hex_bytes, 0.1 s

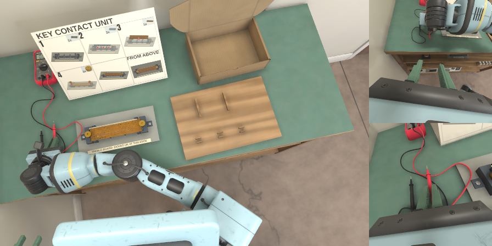R -502 1023 184, -12 66 74, 99 0 16, 8. L -475 895 -155, 3 64 77, 100 0 -4, 40. Base. Camera 1049, 1 97 24, 100 -1 0

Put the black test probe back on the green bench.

81085581B8148017EFFFF800800800800800800A2F800800800
